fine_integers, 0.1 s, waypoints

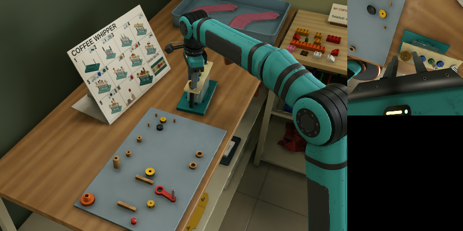R 498 -604 141, 0 0 -100, 31 -95 0, 39. Camera 458 527 980, 7 -74 -67, -100 -10 1
49802,-60371,14137,31028,4921,-39,3921

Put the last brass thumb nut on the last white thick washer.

50073,-59362,16413,31024,5038,-34,3921
